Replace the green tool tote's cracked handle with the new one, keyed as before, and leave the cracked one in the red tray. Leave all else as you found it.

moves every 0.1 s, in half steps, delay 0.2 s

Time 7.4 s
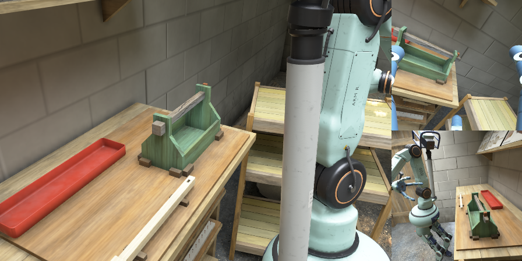C528 R594574477419513558558500581142t500418647i571541647m429541647e578515418

hold
R500494500
R500478500e501480498
R499462502e504458498
R497456503e508446499
R497464503500500500500e510450500
R501474498e508464499
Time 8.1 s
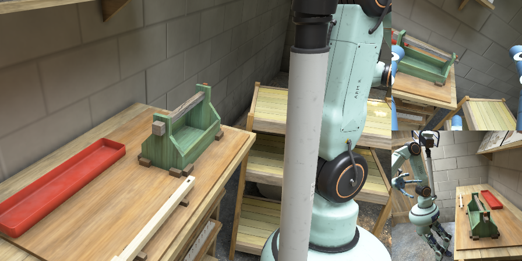C528 R594568477419513558558500581142t500418647i571541647m429541647e578511417

hold
hold
R503500497
hold
hold
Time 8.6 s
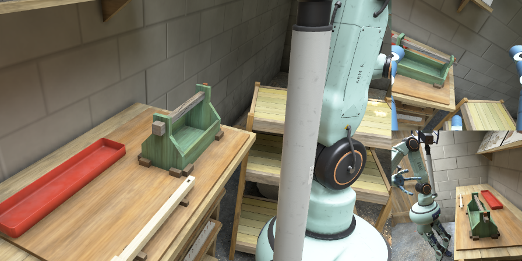C528 R594564477419513558558500581142t500418647i571541647m429541647e579503417

B501499502
B504495511
B508488527
B513482544
B518476557
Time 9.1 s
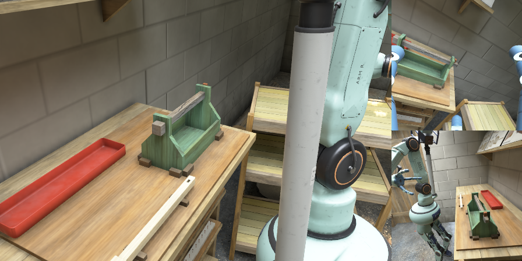C528 R593564478418513556556500583142t500418647i571541647m429541647e579503418

B520473565
B522471568
B521473566
B519476559
B515479550
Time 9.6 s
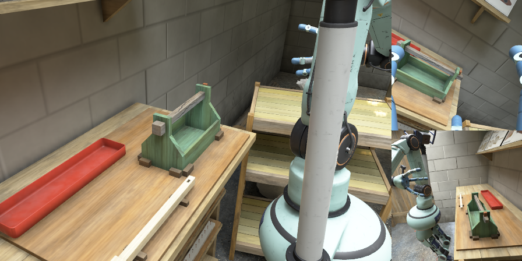C528 R580564499408513536536500593142t500418647i571541647m429541647e580503435

B511485536
B505493519
hold
hold
hold
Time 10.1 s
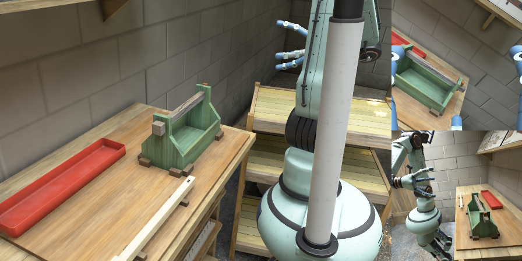C528 R569564509403513523523500597142t500418647i571541647m429541647e578503447

hold
hold
hold
hold
hold
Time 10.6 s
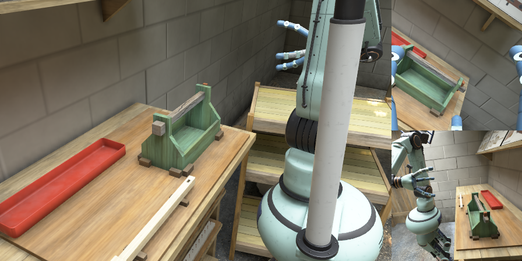C528 R569564508404513523523500597142t500418647i571541647m429541647e578503447

R499500502t500501500i499500500m501500500
R494504508505492497500t500512500i490494500m510494500
R486506517514484493500
R479510529523474491500t500510499i491495499m509495499
R471514538530466486500t500507499i491495499m509495499
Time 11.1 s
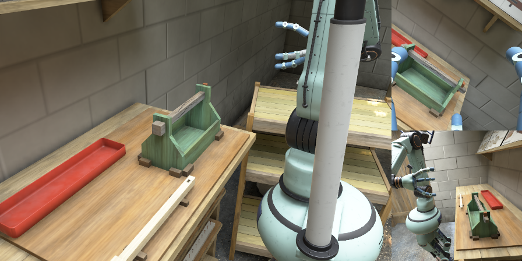C528 R568564509403514519519497598133t500426647i564537647m436537647e578503448

R466516544534460484500t500506500i490494500m510495500
R462516546537458484500t500505500i490494500m510494500
R460516545537458484500t500506500i489494500m511494500
R460516545537458484500t500507500i490494500m510494500
R461516548537458484500t500508500i490494500m510494500
